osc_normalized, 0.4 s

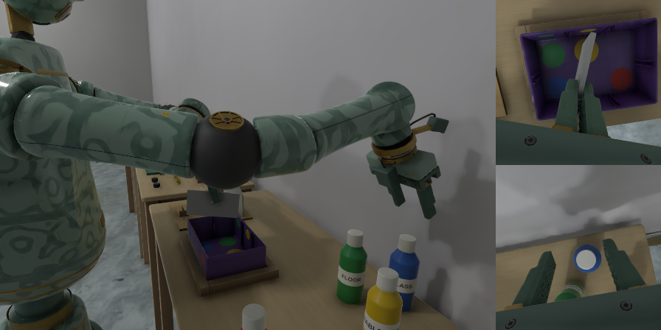R 712 -352 218, 50 0 -87, 1 -100 1, 56. L 417 -28 158, 25 -9 -96, -34 -94 0, 4. Base. Camera 213 -737 438, 37 89 -26, 93 -38 1

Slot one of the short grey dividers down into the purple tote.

[0.000, 0.000, 0.000, 0.000, 0.000, 0.000, -0.01, 0.079, -0.333, -0.023, 0.026, 0.019, 0.406, 1.00, 0.000, 0.000, 0.000]
